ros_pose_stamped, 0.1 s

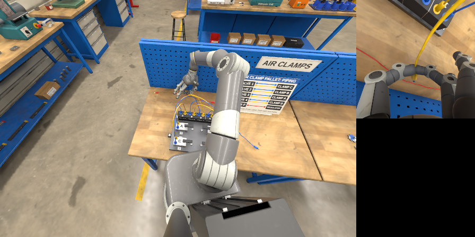R 683 -60 124, -22 22 -95, -12 96 25, 0, tips 0 -11 158, 30 94 177, 0 5 160, -30 95 177. Base. Camera 8 144 890, 51 -10 -85, -19 -98 0
pose: {position: {x: 0.6833, y: -0.0600, z: 0.1244}, orientation: {x: 0.074, y: -0.985, z: -0.119, w: 0.102}}
gripper: {position: 0.0000}
thumb: {thumb_x: 0.0000, thumb_y: -0.0108, thumb_z: 0.1575}
index: {index_x: 0.0303, index_y: 0.0943, index_z: 0.1767}
middle: {middle_x: 0.0000, middle_y: 0.0053, middle_z: 0.1598}
ring: {ring_x: -0.0303, ring_y: 0.0946, ring_z: 0.1765}
base: {forward: 0.0000, left: 0.0000, turn_left: 0.000}

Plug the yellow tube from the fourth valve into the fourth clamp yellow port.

pose: {position: {x: 0.6615, y: -0.1158, z: 0.1435}, orientation: {x: -0.037, y: -0.981, z: -0.160, w: 0.102}}
gripper: {position: 0.0004}
thumb: {thumb_x: 0.0000, thumb_y: 0.0127, thumb_z: 0.1397}
index: {index_x: 0.0303, index_y: 0.0942, index_z: 0.1768}
middle: {middle_x: 0.0000, middle_y: -0.0308, middle_z: 0.1269}
ring: {ring_x: -0.0303, ring_y: 0.0938, ring_z: 0.1764}
